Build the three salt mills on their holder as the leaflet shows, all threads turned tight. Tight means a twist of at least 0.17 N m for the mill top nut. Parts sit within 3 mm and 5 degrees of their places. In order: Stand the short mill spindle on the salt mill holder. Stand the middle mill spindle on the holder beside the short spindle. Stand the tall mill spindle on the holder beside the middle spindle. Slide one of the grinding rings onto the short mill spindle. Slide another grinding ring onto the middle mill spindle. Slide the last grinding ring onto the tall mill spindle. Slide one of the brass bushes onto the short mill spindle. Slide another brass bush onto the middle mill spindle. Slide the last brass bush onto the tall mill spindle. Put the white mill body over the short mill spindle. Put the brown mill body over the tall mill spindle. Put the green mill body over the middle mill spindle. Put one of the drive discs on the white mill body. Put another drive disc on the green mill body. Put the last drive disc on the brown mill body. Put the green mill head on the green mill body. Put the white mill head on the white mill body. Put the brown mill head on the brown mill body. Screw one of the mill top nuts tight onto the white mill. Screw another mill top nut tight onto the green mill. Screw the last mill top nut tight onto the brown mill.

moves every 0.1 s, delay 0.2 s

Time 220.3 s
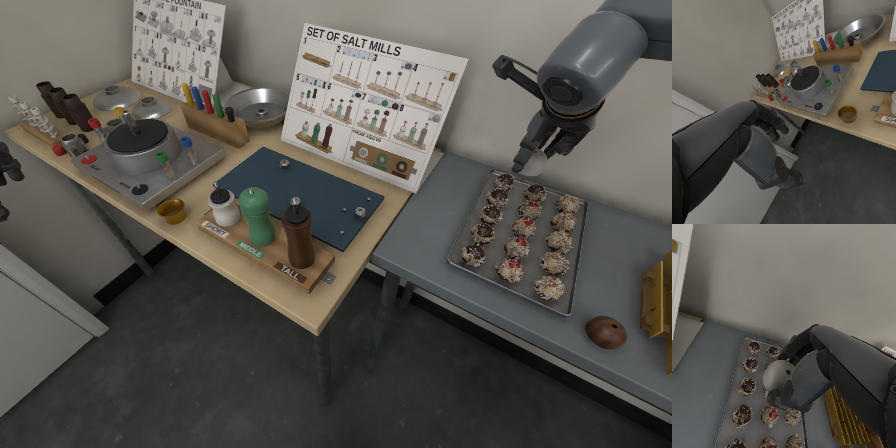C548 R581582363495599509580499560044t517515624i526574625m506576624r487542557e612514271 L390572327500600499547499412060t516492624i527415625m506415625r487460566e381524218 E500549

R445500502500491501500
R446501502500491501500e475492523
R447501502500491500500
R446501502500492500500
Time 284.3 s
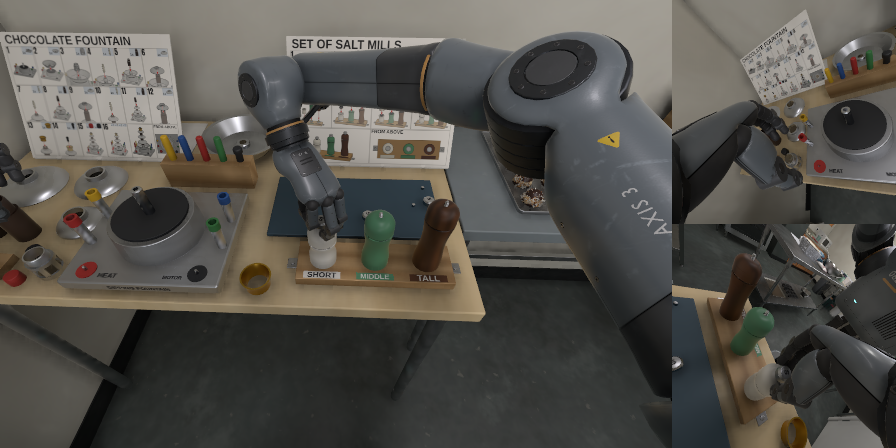C548 R493599340497600499566501425031t517523623i526570624m506571625r487541566e545534311 L390572327500600499547499412060t516492624i527415625m506415625r487460566e381524218 E500549

R499499499501446499500
R499499500501446499500
R500499500501447500500
R500499499501447500500
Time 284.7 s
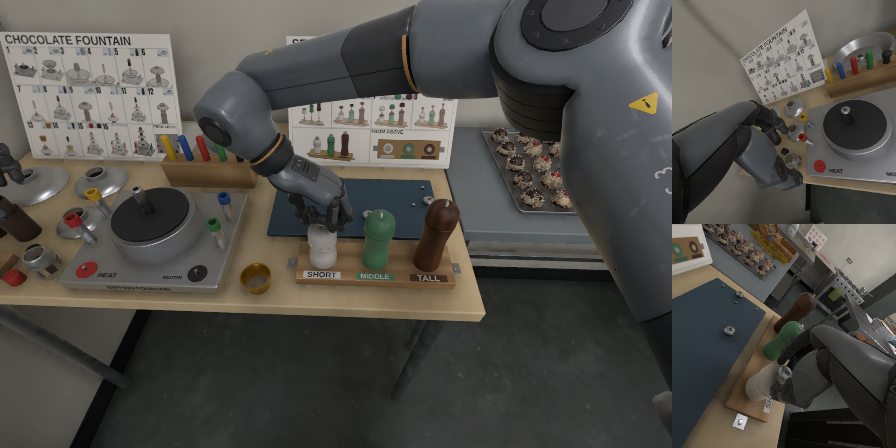C548 R493599341499600499600501496031t517523623i526570624m506571625r487541566e541522307 L390572327500600499547499412060t516492624i527415625m506415625r487460566e381524218 E500549

R500499498501447500500
R500499498500447500500
R500499499500447500500
R500500499500447501500
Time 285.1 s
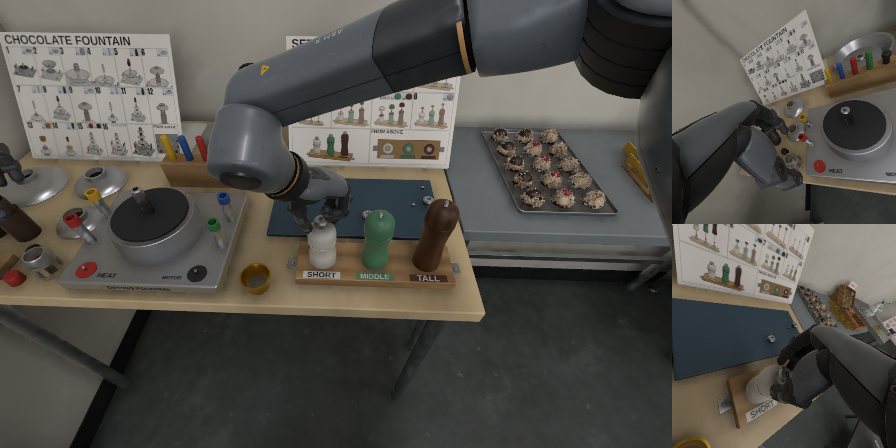C548 R493599340500600500571500570031t517523623i526570624m506571625r487541566e549512304 L390572327500600499547499412060t516492624i527415625m506415625r487460566e381524218 E500549

R500500499500447501500
R501500499500447501500
R502500499500451501500
R502500500500456501500e538511491
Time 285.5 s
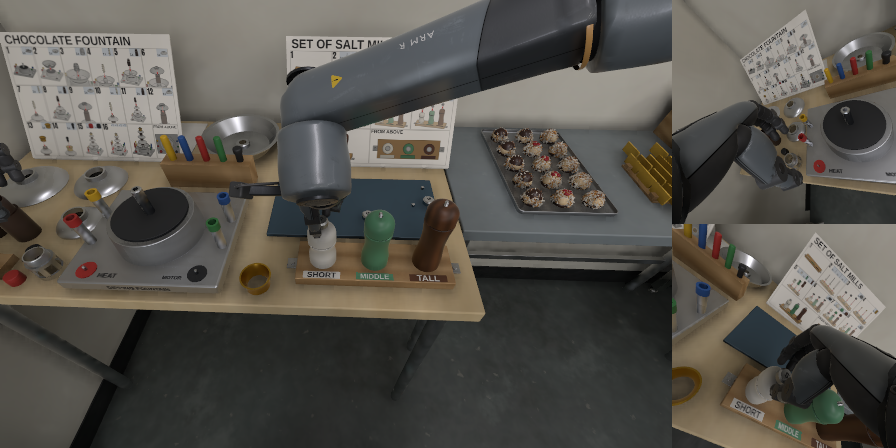C548 R492599340500600500498500600031t517523623i526570624m506571625r487541566e568508301 L390572327500600499547499412060t516492624i527415625m506415625r487460566e381524218 E500549

R502501500500462501500
R501500501500477501500
hold
hold
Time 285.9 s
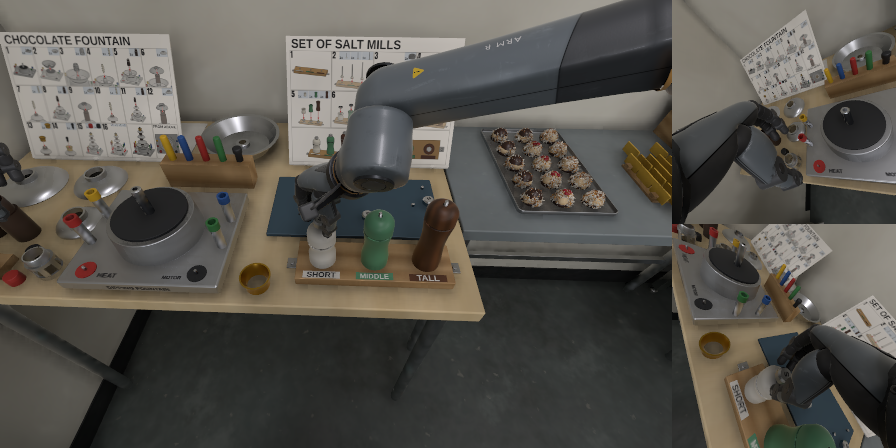C548 R493599339500600500440500580031t517523623i526570624m506571625r487541566e584512297 L390572327500600499547499412060t516492624i527415625m506415625r487460566e381524218 E500549

hold
hold
Rt500502500i500498500m500497500
R500501501t500505500i500496500m500495500
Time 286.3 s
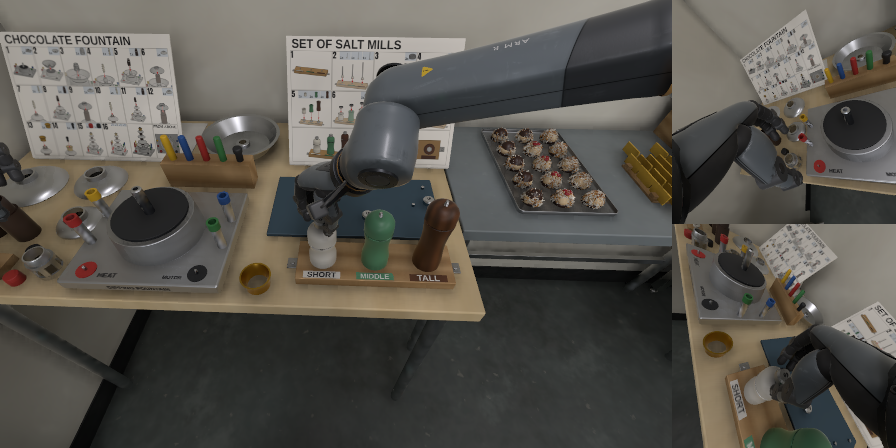C548 R493599339499600500438500578031t517523623i526570624m506571625r487541566e586514297 L390572327500600499547499412060t516492624i527415625m506415625r487460566e381524218 E500549

Rm500495500
R500500500t500504500i500496500m500495500
R500500500501501500500t500499500i500496500m500495500
R500500500t500498500i500496500
Rt500505499i500499500m500498499
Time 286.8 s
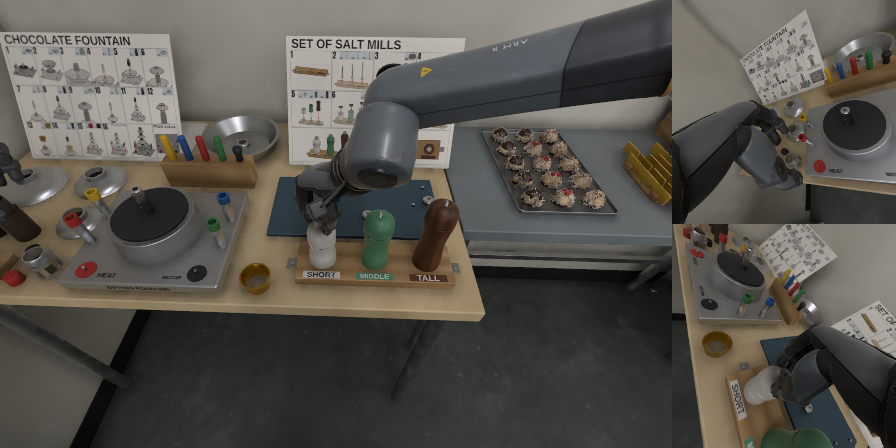C548 R493599340499600500438500579023t517527624i525566624m506565625r487541566e586514297 L390572327500600499547499412060t516492624i527415625m506415625r487460566e381524218 E500549

R500500500499503500500t501517495i500495498m500495497r500500498
R500500500499518500500t502520495i500494498m500493497r500500497e489495503
R499499500500535500500t502516496m500493497
R498499501500545500500t502516495i499493498m500490496r500500497
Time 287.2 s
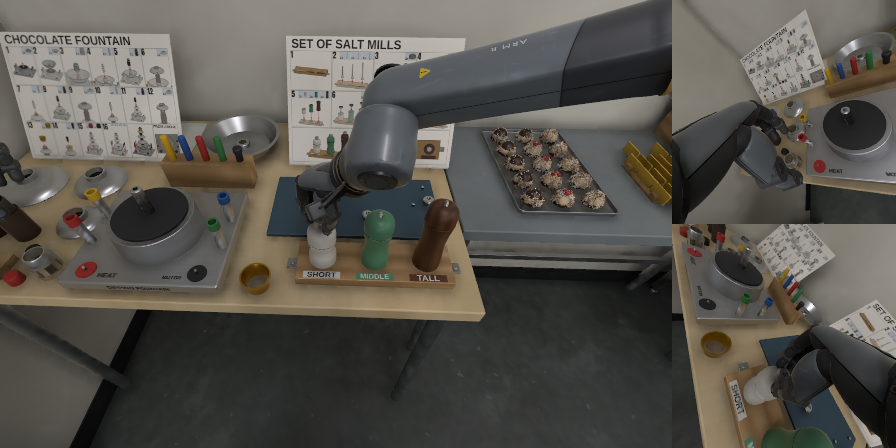C548 R493599340499600500440499580019t517528623i525563624m506563624r487541566e585514297 L390572327500600499547499412060t516492624i527415625m506415625r487460566e381524218 E500549

R498499501500550499500t502518495i499492498m500489496r500500497
R498499501500553499500t502519494i499492497m500489495
R499499501500554499500t502520494i499491497m500488495r500500497e450501510 L500500500
R500500502500554499500t503518495i499492498m500489496
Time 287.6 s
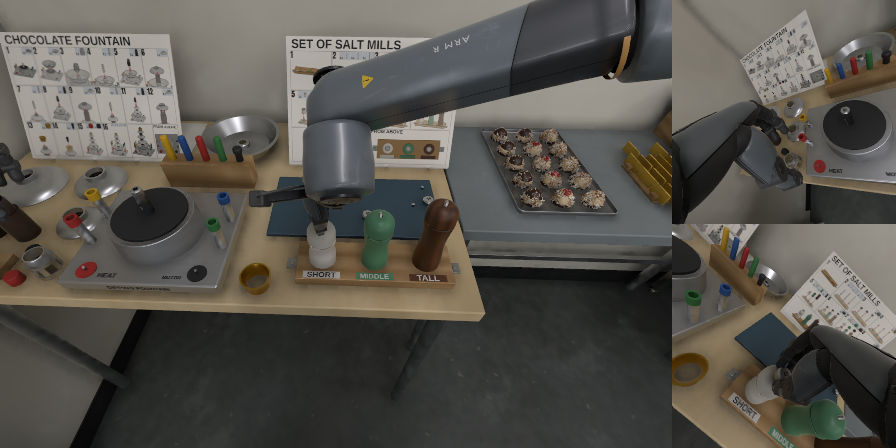C548 R493599340499600500498500600017t517530623i525562624m506563624r487541562e572510301 L390572327500600499547499412060t516492624i527415625m506415625r487460566e381524218 E500549

R500500501500554499500
R500500501500555500500t503517495i500494498m500490496r500501498
R500500501499554500500t502515496m500491497r500501498
R501500501499554500500t502514496i500495498m500493497r500501498
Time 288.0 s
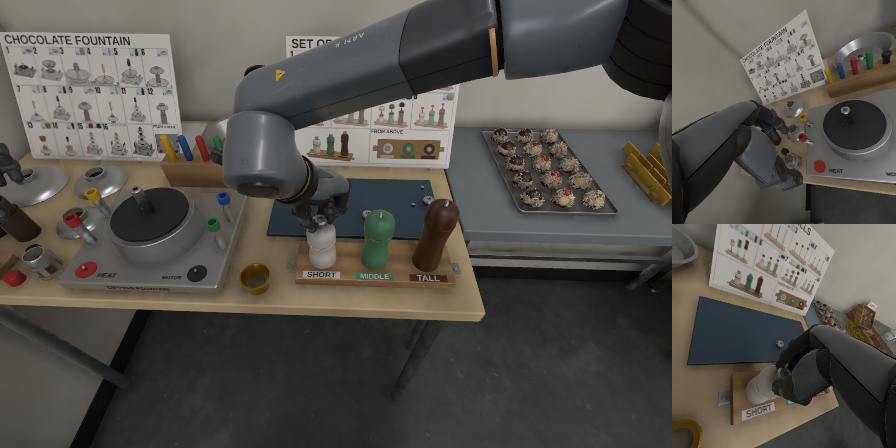C548 R493599340499600500571500571017t516529623i525562624m506563624r487541559e553513305 L390572327500600499547499412060t516492624i527415625m506415625r487460566e381524218 E500549

R501500500499554499500t502513496m500492497r500501498e480524506
R501500500499554499500t502512497i500496499r500501499e484520504
R501500500500554500500
R501500500500554500500
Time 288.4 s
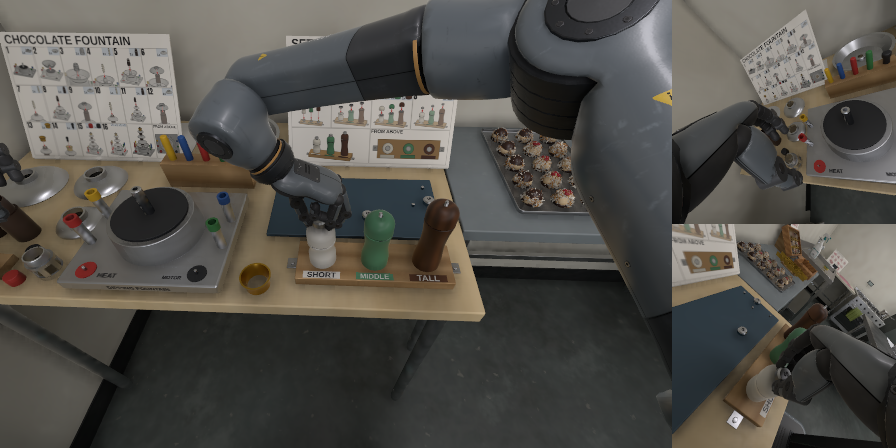C548 R493599340499600500600501497017t517529623i525562624m506563624r487542557e542523308 L390572327500600499547499412060t516492624i527415625m506415625r487460566e381524218 E500549

R501501500499553501500
R502501500500553501500 L501500501
R502501500500554500500e526510505
R502501500499554500500
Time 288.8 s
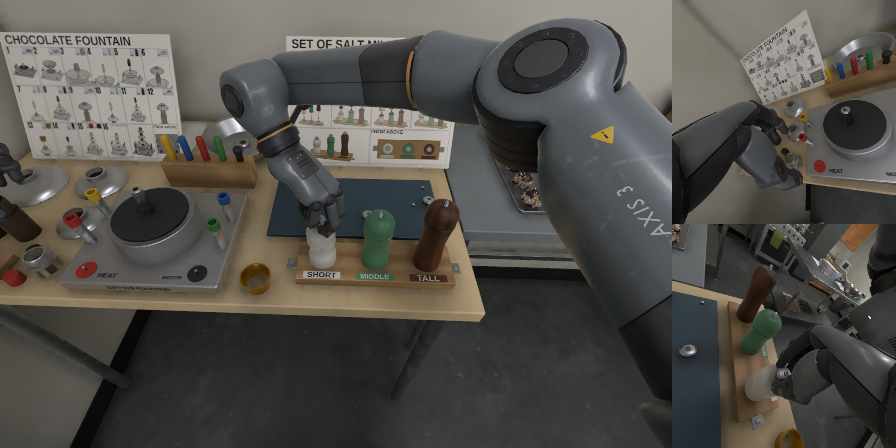C548 R493599340500600500567500426017t517529623i525563624m506563624r486543556e542532310 L390572327500600499547499412060t516492624i527415625m506415625r487460566e381524218 E500549

R502501500500553501500
R501501500500553501500
R501501500500554501500
R501501500500554501500
